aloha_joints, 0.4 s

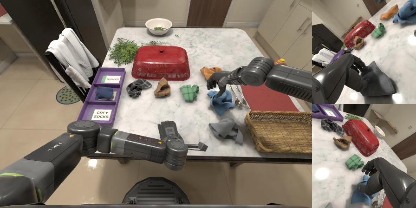R joints 86 62 -98 103 65 -45 32, 513 -273 160, 0 0 -100, 94 34 0, 40, tips 15 20 124, 21 74 125, 4 74 125, -12 75 122, -28 77 109. L joints 49 6 -99 104 -3 -102 102, 357 -66 35, 24 2 -97, -97 -9 -24, 31, tips 15 -23 124, 21 -68 125, 4 -68 125, -13 -69 122, -28 -71 109. Torso joints 321. Base. Head 0 52. Camera 77 -2 644, 60 0 -80, 0 -100 0
[0.859, 0.101, -1.731, 1.817, -0.052, -1.788, 1.783, 0.32, 0.015, -0.023, 0.124, 0.021, -0.068, 0.125, 0.004, -0.068, 0.125, -0.013, -0.069, 0.122, -0.028, -0.071, 0.109, 1.497, 1.083, -1.715, 1.803, 1.141, -0.780, 0.552, 0.41, 0.015, 0.020, 0.124, 0.021, 0.074, 0.125, 0.004, 0.074, 0.125, -0.012, 0.075, 0.122, -0.028, 0.077, 0.109, 0.321, 0.000, 0.000, 0.000, 0.001, 0.906]

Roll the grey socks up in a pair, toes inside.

[0.858, 0.064, -1.859, 1.790, -0.244, -1.866, 1.857, 0.43, 0.015, -0.017, 0.124, 0.021, -0.073, 0.125, 0.004, -0.073, 0.125, -0.013, -0.073, 0.122, -0.028, -0.076, 0.109, 1.497, 1.083, -1.715, 1.803, 1.140, -0.780, 0.552, 0.41, 0.015, 0.020, 0.124, 0.021, 0.074, 0.125, 0.004, 0.074, 0.125, -0.012, 0.075, 0.122, -0.028, 0.076, 0.109, 0.321, 0.000, 0.000, 0.000, -0.001, 0.904]
